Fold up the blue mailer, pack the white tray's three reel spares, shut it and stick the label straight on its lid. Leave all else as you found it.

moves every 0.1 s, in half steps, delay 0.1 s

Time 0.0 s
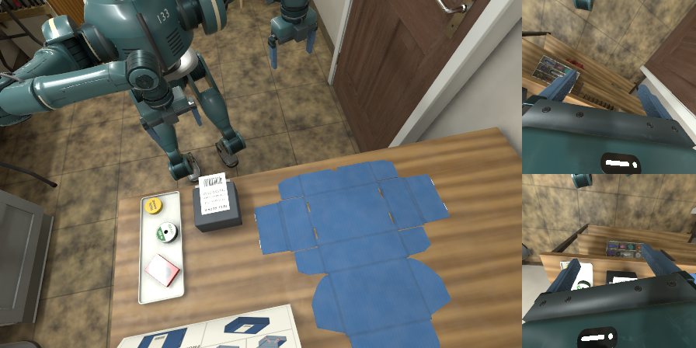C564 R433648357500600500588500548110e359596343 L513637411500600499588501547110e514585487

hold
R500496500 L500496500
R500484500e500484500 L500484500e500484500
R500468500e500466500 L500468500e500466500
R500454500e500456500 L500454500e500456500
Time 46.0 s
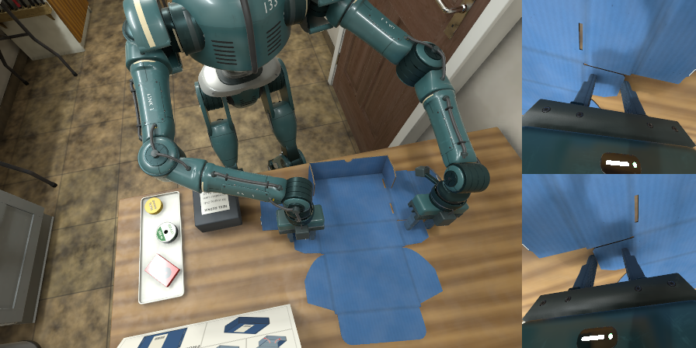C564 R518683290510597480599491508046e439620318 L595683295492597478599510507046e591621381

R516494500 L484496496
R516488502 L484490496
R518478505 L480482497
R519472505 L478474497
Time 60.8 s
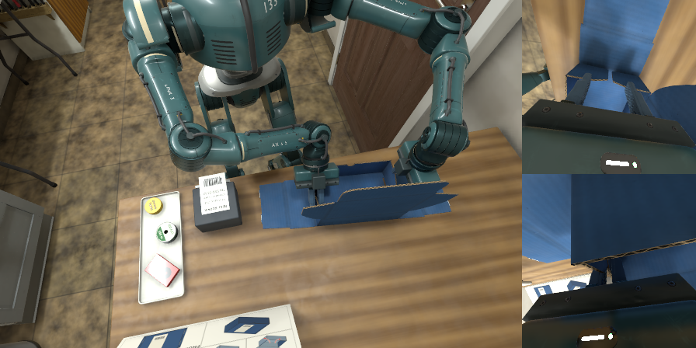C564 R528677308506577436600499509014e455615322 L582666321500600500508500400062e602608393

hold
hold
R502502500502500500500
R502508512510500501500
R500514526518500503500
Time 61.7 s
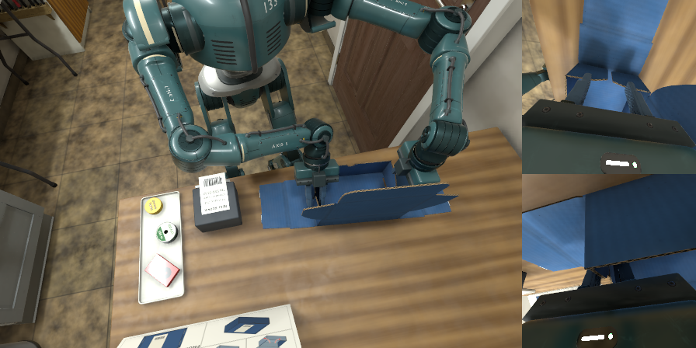C564 R529680314505585448600500509026e455617322 L582666320500600499508499400062e602608393

hold
R502502498500500500474
hold
hold
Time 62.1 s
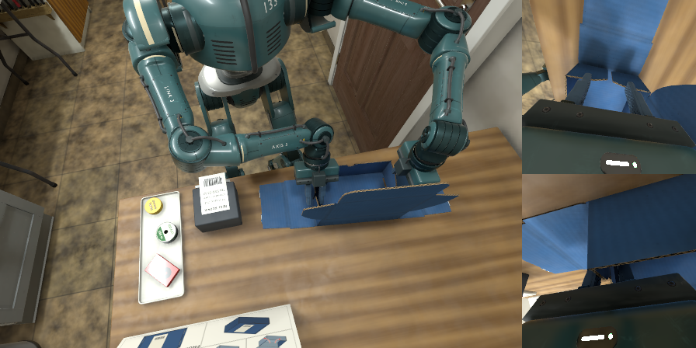C564 R528680315504587450600500509021e455617322 L582666320500600499508499400062e602608393

hold
hold
hold
hold
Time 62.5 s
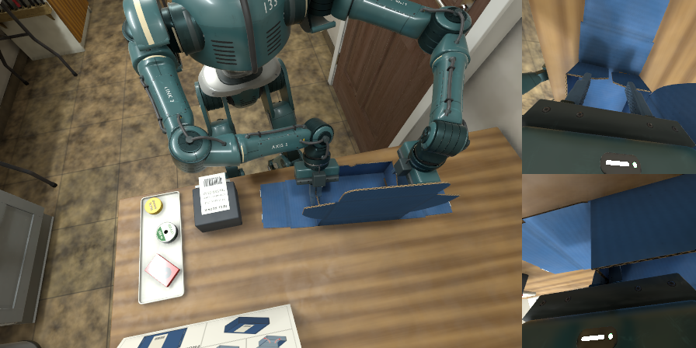C564 R529680315505587450600500509002e455618322 L582666320500600499508499400062e602608393

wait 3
R500504498
hold
hold
L502508502
L501500504
L501488506
L501478508
L506472513500498500500
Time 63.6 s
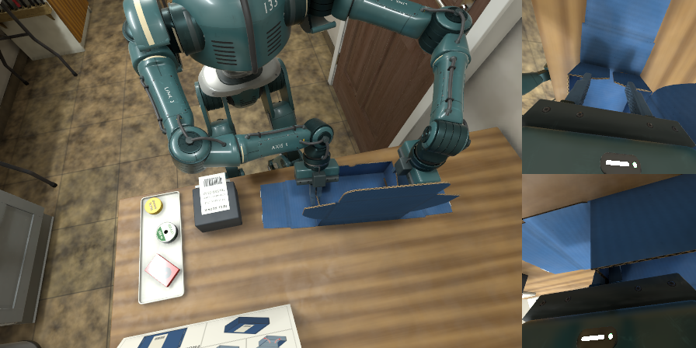C564 R529680315505587450600500509002e454618322 L582665321500600500508500400062e602608394

L514474518500494502500
L523482524495476503500
L532490529491456507470
L536496532488442510500
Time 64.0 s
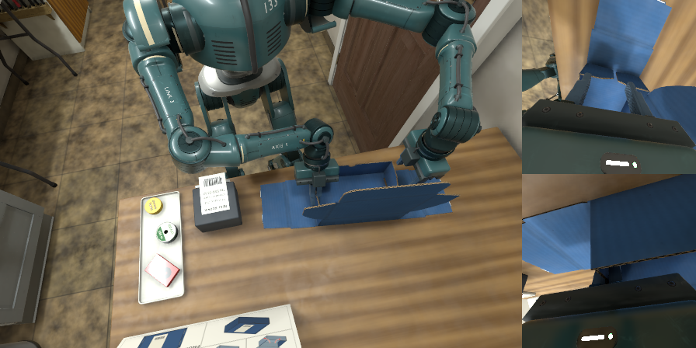C564 R529680315505587450600500509002e454618322 L585660325499600498517498401062e605606399

L536500532488434512500e521496566
L536502530486428512500
L536500530486424512500
L536502532486422512500
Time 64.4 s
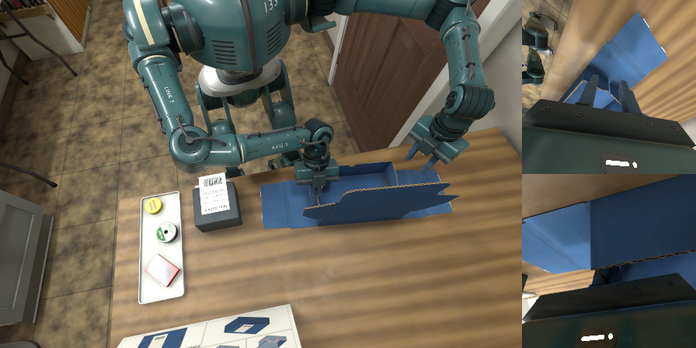C564 R529680315505587450600500509002e454617322 L593659332494599487562493422033e609606413

L536500530484424512500
L536500530486426512500
L536500530486432510500
L536502530489440508500
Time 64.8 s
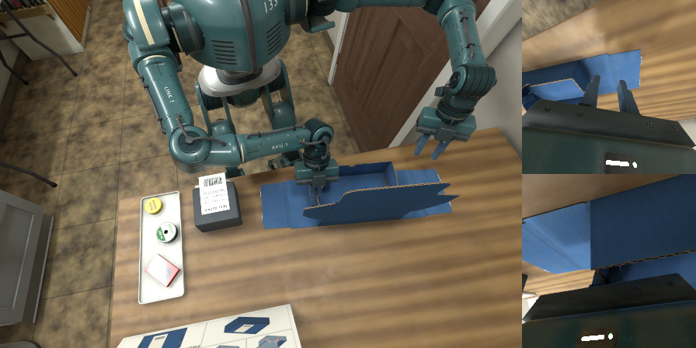C564 R529680315505587450600499509002e454617322 L602659339497596473595495470032e611605429

L536502530491450509500
L534500529495470505500
L532506527496490501500
L528538516484500500500
